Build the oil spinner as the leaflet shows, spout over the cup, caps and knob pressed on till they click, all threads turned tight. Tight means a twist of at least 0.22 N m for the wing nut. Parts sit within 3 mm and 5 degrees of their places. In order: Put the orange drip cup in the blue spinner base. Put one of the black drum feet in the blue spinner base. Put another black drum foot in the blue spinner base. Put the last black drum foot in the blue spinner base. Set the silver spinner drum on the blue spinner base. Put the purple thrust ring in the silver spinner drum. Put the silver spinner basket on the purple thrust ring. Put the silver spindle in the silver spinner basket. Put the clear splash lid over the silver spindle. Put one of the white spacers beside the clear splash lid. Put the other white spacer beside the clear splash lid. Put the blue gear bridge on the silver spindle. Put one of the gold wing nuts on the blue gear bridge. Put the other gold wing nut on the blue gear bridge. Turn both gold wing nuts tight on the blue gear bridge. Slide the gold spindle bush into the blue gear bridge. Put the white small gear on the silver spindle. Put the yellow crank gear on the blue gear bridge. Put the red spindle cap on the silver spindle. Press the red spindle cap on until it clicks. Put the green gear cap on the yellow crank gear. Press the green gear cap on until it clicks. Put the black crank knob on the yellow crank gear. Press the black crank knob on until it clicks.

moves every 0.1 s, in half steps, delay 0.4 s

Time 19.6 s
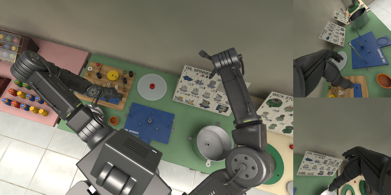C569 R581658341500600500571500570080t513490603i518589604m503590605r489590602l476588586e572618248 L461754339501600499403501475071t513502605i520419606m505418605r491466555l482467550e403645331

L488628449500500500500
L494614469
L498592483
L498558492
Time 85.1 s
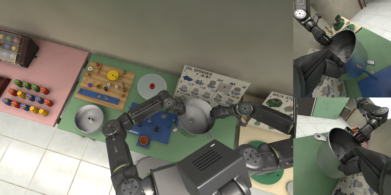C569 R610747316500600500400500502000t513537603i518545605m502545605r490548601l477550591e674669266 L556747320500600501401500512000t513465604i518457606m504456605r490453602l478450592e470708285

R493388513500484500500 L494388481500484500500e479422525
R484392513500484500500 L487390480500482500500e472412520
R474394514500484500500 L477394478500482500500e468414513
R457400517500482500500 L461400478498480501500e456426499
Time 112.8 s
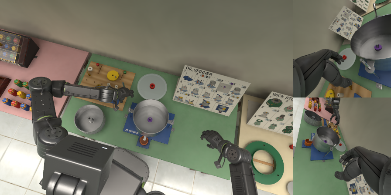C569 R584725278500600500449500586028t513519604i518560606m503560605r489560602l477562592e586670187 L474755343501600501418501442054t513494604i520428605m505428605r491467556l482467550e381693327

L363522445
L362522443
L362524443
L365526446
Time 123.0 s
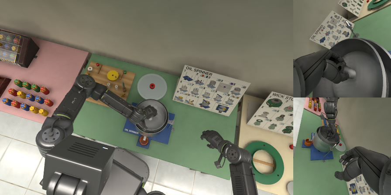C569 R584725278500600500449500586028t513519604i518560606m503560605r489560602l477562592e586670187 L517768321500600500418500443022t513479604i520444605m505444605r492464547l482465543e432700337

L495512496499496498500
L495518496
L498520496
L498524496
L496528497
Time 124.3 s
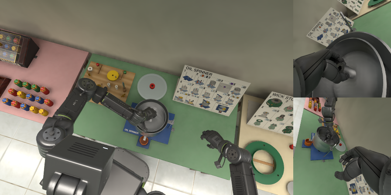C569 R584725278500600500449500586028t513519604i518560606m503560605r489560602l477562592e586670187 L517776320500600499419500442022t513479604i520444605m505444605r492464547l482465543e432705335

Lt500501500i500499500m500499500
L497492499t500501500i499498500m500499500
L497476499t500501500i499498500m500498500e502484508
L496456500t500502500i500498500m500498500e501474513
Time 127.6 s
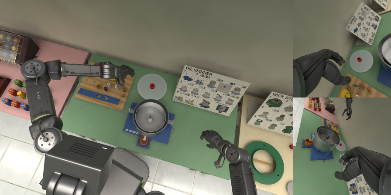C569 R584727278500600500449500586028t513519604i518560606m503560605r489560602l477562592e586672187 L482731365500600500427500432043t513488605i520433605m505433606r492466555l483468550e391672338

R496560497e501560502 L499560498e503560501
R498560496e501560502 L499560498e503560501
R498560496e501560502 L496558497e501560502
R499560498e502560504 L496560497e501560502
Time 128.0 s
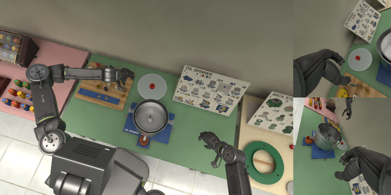C569 R584737278500600500449500586028t513519604i518560606m503560605r489560602l477562592e586681187 L482741365500600500427500432043t513488605i520433605m505433606r492466555l483468550e391682338

R497558499e502560504 L497558499e500560500
R497556499e502560504 L497556499e503560501
R497558499e501560502 L499558498e503560501
R499556498e501560502 L499556498e503560501
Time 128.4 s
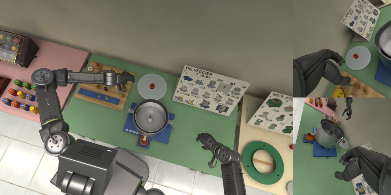C569 R584746277500600500449500586028t513519604i518560606m503560605r489560602l477562592e586688187 L482749365500600500427500432043t513488605i520433605m505433606r492466555l483468550e392689338

R499558498e501560502 L499558498e503560501
R499558498e501560502 L497558499e503560501
R497556499e501560502 L497558499e501560502
R497552499e501560502 L497554499e500558500
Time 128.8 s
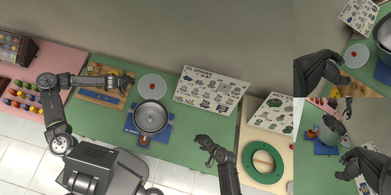C569 R584757278500600500449500586028t513519604i518560606m503560605r489560602l477562592e586700187 L482760365500600500427500432043t513488605i520433605m505433606r492466555l483468550e391701338

R497544499e500558500 L499544498e500554500
R499532498e500544500 L499532498e500540500
hold
hold
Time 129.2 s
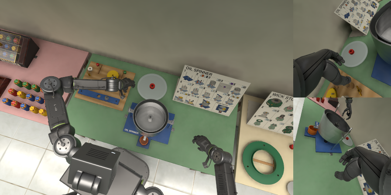C569 R584766278500600500449500586028t513519604i518560606m503560605r489560602l477562592e586709187 L482769365500600500427500432043t513488605i520433605m505433606r492466555l483468550e391710338

hold
hold
R497500499
Lt500502500i499496500m499505498
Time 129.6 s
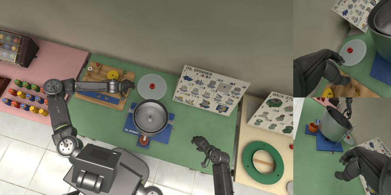C569 R584770278500600500449500586028t513519604i518560606m503560605r489560602l477562592e586715187 L482773365500600500427500432043t513488605i520433605m505433606r492466555l483468550e391715338

Lt500510501i497488501m499516489
Lt500517500i495482500m499526474
Lt500519498i495482498m500524462
Li495489497m501514469
Lt500507498
Lm501501494
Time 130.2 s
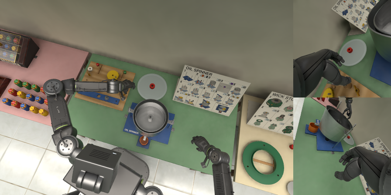C569 R584770278500600500449500586028t513519604i518560606m503560605r489560602l477562592e586715187 L482773365500600500427500432047t513494605i518425606m505444599r492466555l483468550e391715338

Lm500500498
hold
hold
hold
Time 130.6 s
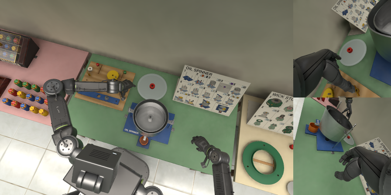C569 R584770278500600500449500586028t513519604i518560606m503560605r489560602l477562592e586715187 L482773365500600500427500432059t512510603i513412604m505464564r492466555l483468550e391715338

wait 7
L485490515t500493502i500503501
L472480531500498500500t500487501i500508501
L451464556500496500500t500484501i500512501
L441456571500494500500t500488500i500511500
L441460571t500489500
L451476556500496500500t500488500i500506499
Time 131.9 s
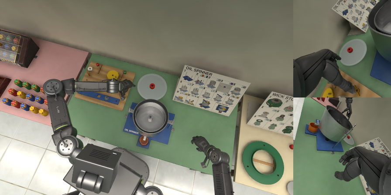C569 R584770278500600500449500586028t513519604i518560606m503560605r489560602l477562592e586715187 L481772367500600500427500432053t513505604i512416605m505463562r492466555l483468550e390715337

L469502535t500494500i500510500
L485522518t500497500i500511500
L494524506501498502500t500498500i500505500
Lt500497500i500504500
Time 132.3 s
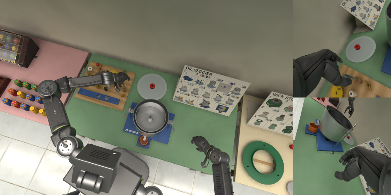C569 R584770278500600500449500586028t513519604i518560606m503560605r489560602l477562592e586715187 L473767378500600500429500430031t512489605i512428605m505463562r492466555l483468550e386713335

Lt500501500
L498502496t501494499i501510498m500500499r500500499
Lt500498500i500501500m501500500r499500500
Lm500500501
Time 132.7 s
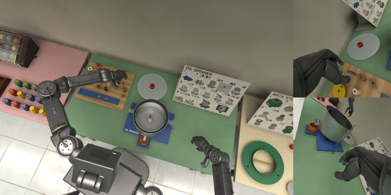C569 R584770278500600500449500586028t513519604i518560606m503560605r489560602l477562592e586715187 L471769380500600500429500429022t513485605i512437606m505463562r492466555l483468550e385714335

L497510499t500497500i500502500m500500501r500500501
L497528499t500496500i500505500
L499542498t500495500
L499548498t500496500i500504500
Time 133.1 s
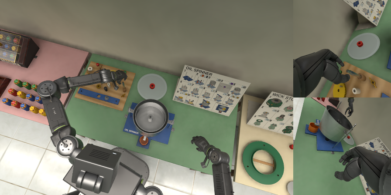C569 R584770278500600500449500586028t513519604i518560606m503560605r489560602l477562592e586715187 L471770380500600500429500429018t513482604i513440605m506464562r491466555l482468550e385714335

L498544496t500496500i500505500
L499532498t500496500i500505500e506506503
L499520498t499496500i500505500
Lt500496500i501505500
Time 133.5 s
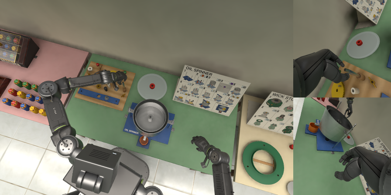C569 R584770278500600500449500586028t513519604i518560606m503560605r489560602l477562592e586715187 L471774380500600500429499429012t513478604i513445605m505464563r492466556l482468550e386715335

L499504498t500496500i501505500
Lt500499500i500501500
Lt501494498i501506498m500500499r500500499
Lt501489496i502510495m500500497r500500497l500500498
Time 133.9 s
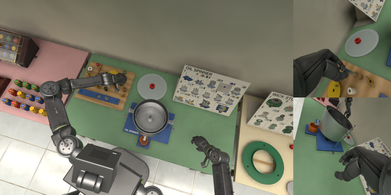C569 R584770278500600500449500586028t513519604i518560606m503560605r489560602l477562592e586715187 L471780380500600500429500429004t513474605i513450606m505464563r492466556l482468550e387717335

Lt501486495i502513494
Lt501487496i502512495m500500497l501500498
L497494499i502513496m500500497r500500498l501500498
L496476497r500500498
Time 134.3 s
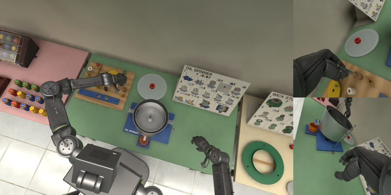C569 R584770278500600500449500586028t513519604i518560606m503560605r489560602l477562592e586715187 L471780380500600500429500429002t513472604i514452605m505463562r492466555l482468549e387717335

L497450499500502500500m500500497r500500498l500500498
L499412498500510500500
L502382495500518500500t502487496m500500497r500500498l500500498
L512370480500528500500
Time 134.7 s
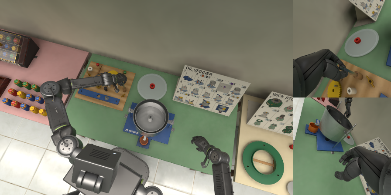C569 R584770278500600500449500586028t513519604i518560606m503560605r489560602l477562592e586715187 L471780380499600500429499429001t512472604i514452605m505463558r492466552l483468547e387717335

L525372461500536500500e499458498
L546384438500542500500m500499498r500499498l500499499e515458506
L561396421500546500500
L573404408500546500500
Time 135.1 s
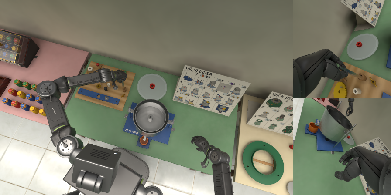C569 R584770278500600500449500586028t513519604i518560606m503560605r489560602l477562592e586715187 L471766380500600500426500433001t512472604i514453606m505463555r492467550l483468545e385714335

L576410401500546500500
L578416398497546499500t503487496r499499499l500499499
L581426394497548499500
L584440388497548499500e569464522
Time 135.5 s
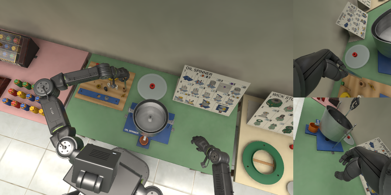C569 R584770278500600500449500586028t513519604i518560606m503560605r489560602l477562592e586715187 L479746369500600501411500454002t512472604i514452606m505462553r492466548l482467544e387706335

L589454383500548500500
L590472382500548500500
L592486381499548498500
L590498382499546498500
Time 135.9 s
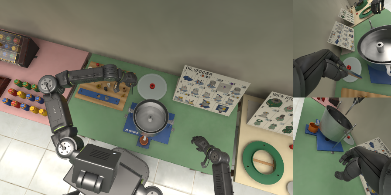C569 R584770278500600500449500586028t513519604i518560606m503560605r489560602l477562592e586715187 L490735355500600500403500475002t513472604i514452606m505462553r491465547l482466543e393702338

L586506387499544498500
L571514404499538498500e587500509
L552522428499530498500e569506505
L529536457499522498500e541516505
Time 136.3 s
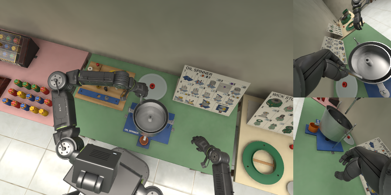C569 R584770278500600500449500586028t513519604i518560606m503560605r489560602l477562592e586715187 L507731334500600500400500504002t513472604i514452606m505462553r491465547l482466543e410698342

L512544480499516498500e521524505
L501536493
hold
L496508497500502500500
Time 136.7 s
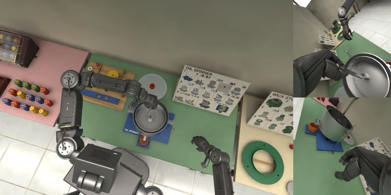C569 R584770277500600500449500586028t513519604i518560606m503560605r489560602l477562592e586715187 L517734321500600500403500523002t513472604i514452606m505462553r491465547l482466543e422698343

hold
hold
L497498499
L498500501499498498500
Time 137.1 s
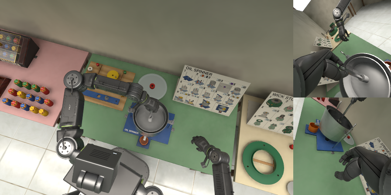C569 R584770278500600500449500586028t513519604i518560606m503560605r489560602l477562592e586715187 L517739320500600500404500527002t513472604i514452606m505462553r491465547l482466543e422700343

L498502501498494496500
L498506501500490496500
L497506499499488494500
L497508499500488496500
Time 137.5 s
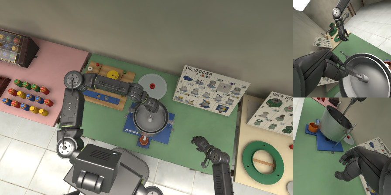C569 R584770277500600500449500586028t513519604i518560606m503560605r489560602l477562592e586715187 L517739320500600500404500527002t513472604i514452606m505462553r491465547l482466543e423701343

L497512499500492496500
L497520499
L497528499
L497536499
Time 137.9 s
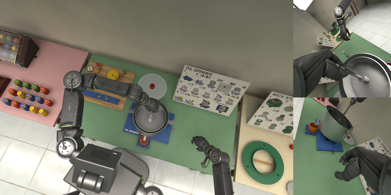C569 R584770278500600500449500586028t513519604i518560606m503560605r489560602l477562592e586715187 L518740320503600499402503521002t513472604i514452606m505462553r491465547l482466543e421701343

L497542499
L497540499
L497534499
L497524499
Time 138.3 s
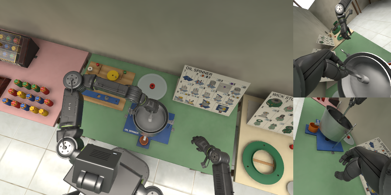C569 R584770278500600500449500586028t513519604i518560606m503560605r489560602l477562592e586715187 L518745321504600499402504519002t513472604i514452606m505462553r491465547l482466543e421703344

Lt503487496r500499500l500499500
L496504497
hold
hold
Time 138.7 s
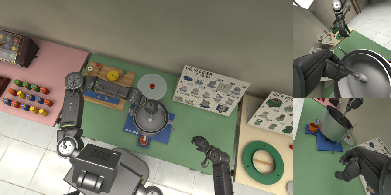C569 R584770278500600500449500586028t513519604i518560606m503560605r489560602l477562592e586715187 L518750321504600499402504519002t513472604i514452606m505462553r491465547l482466543e421706344

hold
Lt502491497i501510496
L497498499t500497499i500503499
Lt500501500i500499500
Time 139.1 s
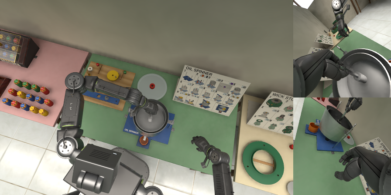C569 R584770277500600500449500586028t513519604i518560606m503560605r489560602l477562592e586715187 L518751320504600499402504519002t514472604i514452606m505462553r491464547l482465543e421707344

L497494499t500501500i500499500
L497482499t500502500i500498500
L497468499t500502500i500498500
L497460499t500505500i500493500m500500501r500501501l500501501e501476497
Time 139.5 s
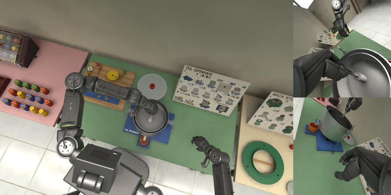C569 R584770277500600500449500586028t513519604i518560606m503560605r489560602l477562592e586715187 L518751321504600499402504519003t514473604i514451606m505462553r491464547l482465543e421707344

L497462499t499507500i499491500m500500503r500501504l500500502
L497472499t499504500m500500505r500501503l500501503
Lt499502500i499497500m500500505r500501506l501502503
Lm500500505l501502504
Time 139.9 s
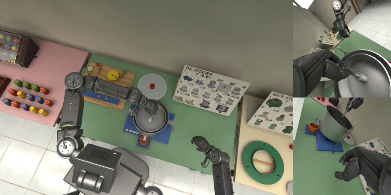C569 R584770278500600500449500586028t513519604i518560606m503560605r489560602l477562592e586715187 L518747321504600499402504520008t514476605i514448606m505462553r492464547l482465543e421705344

Lm500501504r500501504l500500503
Lm500500502r500500502l500500502
Lm500500502l500500501
Lt499501500i500498500
